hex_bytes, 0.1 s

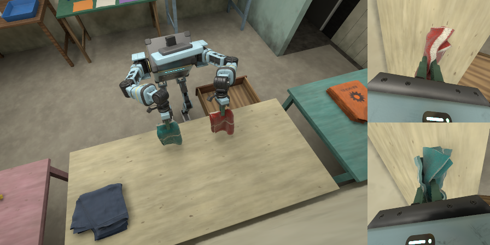R -132 931 515, 11 91 -40, -24 42 88, 13. L 207 930 605, 12 91 -40, -23 42 88, 11. Base. Camera 2000, -3 86 50, 100 4 0

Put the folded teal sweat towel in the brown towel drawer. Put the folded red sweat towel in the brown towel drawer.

7A28117EF800800800EF08C38177F4800800800F1C800800800
